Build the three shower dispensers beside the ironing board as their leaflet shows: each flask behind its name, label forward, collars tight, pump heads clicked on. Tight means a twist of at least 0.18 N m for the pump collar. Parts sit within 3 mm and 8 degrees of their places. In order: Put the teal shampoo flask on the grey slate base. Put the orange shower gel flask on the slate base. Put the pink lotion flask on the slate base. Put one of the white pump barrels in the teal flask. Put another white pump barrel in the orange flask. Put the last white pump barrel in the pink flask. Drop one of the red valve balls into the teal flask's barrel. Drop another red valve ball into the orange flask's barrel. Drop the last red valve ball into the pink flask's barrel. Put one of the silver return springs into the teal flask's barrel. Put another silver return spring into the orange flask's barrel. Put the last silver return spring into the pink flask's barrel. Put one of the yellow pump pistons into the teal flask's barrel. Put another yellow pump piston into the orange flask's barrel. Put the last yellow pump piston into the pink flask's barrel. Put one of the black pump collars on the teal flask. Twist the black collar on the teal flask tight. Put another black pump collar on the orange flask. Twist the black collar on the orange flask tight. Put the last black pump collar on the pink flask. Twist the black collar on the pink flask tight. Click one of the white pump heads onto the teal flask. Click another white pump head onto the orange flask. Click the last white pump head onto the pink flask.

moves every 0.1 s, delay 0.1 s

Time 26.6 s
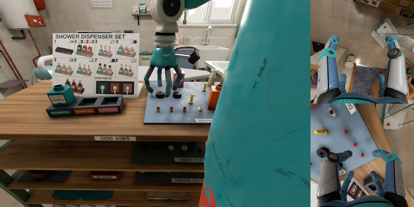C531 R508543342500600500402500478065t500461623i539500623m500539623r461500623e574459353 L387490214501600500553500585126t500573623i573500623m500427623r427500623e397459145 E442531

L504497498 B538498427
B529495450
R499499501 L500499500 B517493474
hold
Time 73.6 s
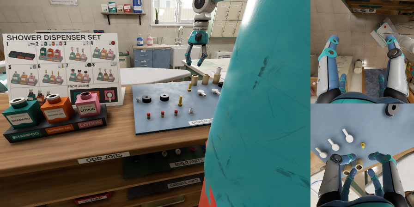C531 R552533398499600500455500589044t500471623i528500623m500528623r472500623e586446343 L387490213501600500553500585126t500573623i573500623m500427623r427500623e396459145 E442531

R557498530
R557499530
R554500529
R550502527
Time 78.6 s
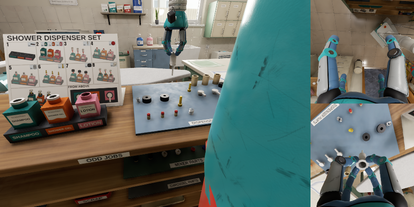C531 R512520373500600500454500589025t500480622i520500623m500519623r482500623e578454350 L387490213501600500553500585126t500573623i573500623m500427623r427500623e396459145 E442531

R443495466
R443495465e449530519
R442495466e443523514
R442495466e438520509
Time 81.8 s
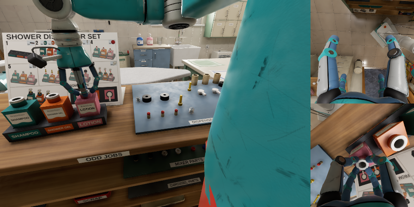C531 R446541335500600500454500589025t500480622i520500623m500519623r482500623e517487352 L387489213501600500553500585126t500573623i573500623m500427623r427500623e396459146 E442531

Rt500498500i502500500m500502500r498500500
R501496499t500497500i503500500m500503500r497500500
R501494499t500496500i504500500m500504500r496500500
R504485499t500496500i504500500m500505500r494500499
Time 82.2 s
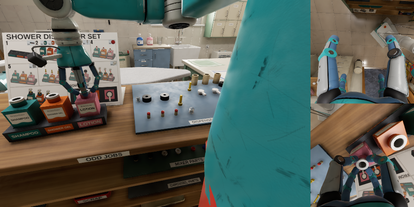C531 R446541335500600500454500589031t500477623i523500623m500522623r479500624e517487352 L387489213501600500553500585126t500573623i573500623m500427623r427500623e396459146 E442531

R510478499
R526482499500498500500i502500500r497500500e522487509
R543493499500496500500
R553506499500495500500m500501500
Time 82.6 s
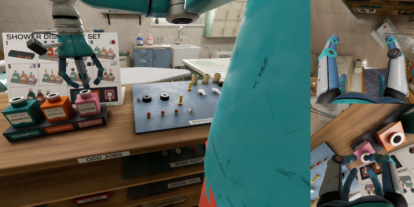C531 R454535335500600500452500588038t500474623i526500623m500526623r474500623e527483356 L387490213501600500553500585126t500573623i573500623m500427623r427500623e397459145 E442531

R556516499500494500500
R556520499500493499500
R555522498500493499500
R551522498500494500500
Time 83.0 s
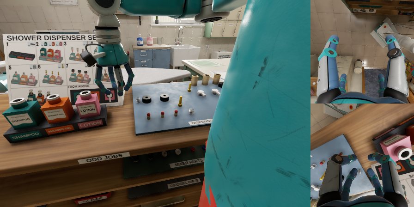C531 R478542334500600500444500583039t500474623i527500623m500526623r473500623e549482359 L387490213501600500553500585126t500573623i573500623m500427623r427500623e396459145 E442531

R544522499500496500500
R531521499500498500500
R519518499500499499500
R509510499500499499500
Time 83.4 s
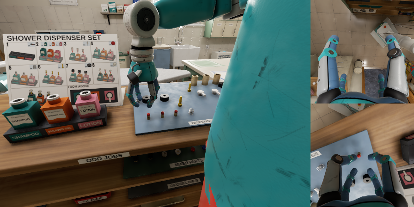C531 R495553334500600500440500580039t500474623i527500623m500527623r473500623e561481357 L387490213501600500553500585126t500573623i573500623m500427623r427500623e396459145 E442531

hold
R501499500
hold
R500501500t500503501i496500500m500496500r505500500
R499509502t500504501i495500500
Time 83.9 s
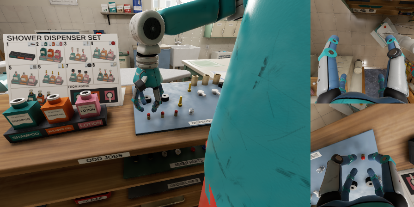C531 R496554334500600500439500580039t500474623i526500623m500526623r474500623e561481357 L387490213501600500553500585126t500573623i573500623m500427623r427500623e396459145 E442531

R499517503t500504500i495500500m500496500r506500500
R500520502t500504500i496500500m500495500
R500518501t500504499i494500498m500495499r506500498
R500509500t500502500i498500500m500498500r501500500
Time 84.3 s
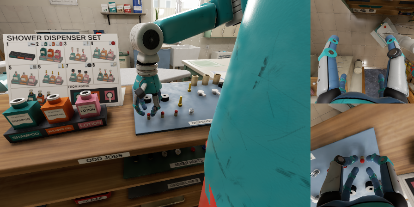C531 R495562335500600500439500580029t500479623i521500623m500521623r480500623e560486357 L387490213501600500553500585126t500573623i573500623m500427623r427500623e396459145 E442531

Rm500499500
R501499499
hold
Rt500504500i496500500m500497500r504500500
Rt500511500i489500500m500489500r511500500
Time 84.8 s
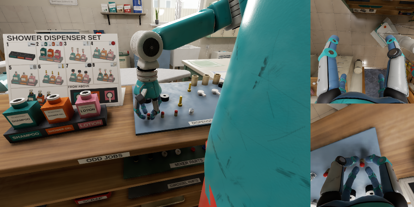C531 R495563335500600500439500580026t500480623i520500623m500520623r481500623e560487357 L387490213501600500553500585126t500573623i573500623m500427623r427500623e396459145 E442531

Rt500504499i494500498m500495499r506500498
R501499500t500502500i497500500m500498500r503500500
Rt500501500i499500500m500498500r502500500
Rt500505499i494500498m500494498r506500498
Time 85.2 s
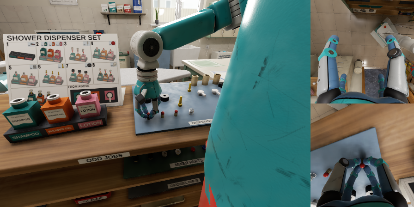C531 R495563335500600500439500580014t500486623i513500623m500514623r487500623e560487357 L387490213501600500553500585126t500573623i573500623m500427623r427500623e396459145 E442531

Rt500503500i497500500m500497500r503500500
Rt500502499i497500499m500498499r502500499
R500497500t500503498i494500497m500497498r504500498
R496487499m500496498r505500497
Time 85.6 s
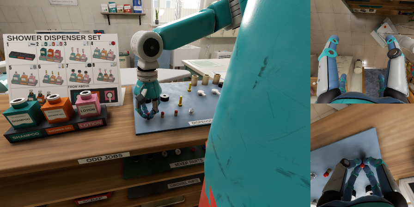C531 R495563335500600500439500580009t500489623i512500623m500511622r490500623e560487357 L387490213501600500553500585126t500573623i573500623m500427623r427500623e396459145 E442531

R490476498
R476469496t500502499i496500498m500498499r503500498e479494504
R463467494e465498504
R453468493
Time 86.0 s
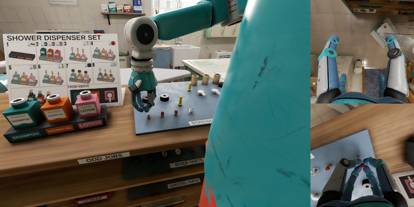C531 R488553334500600500439500580008t500489622i511500623m500511622r490500622e552484358 L387490213501600500553500585126t500573623i573500623m500427623r427500623e396459145 E442531

R448469492
R447471492
R446473492
R444478491
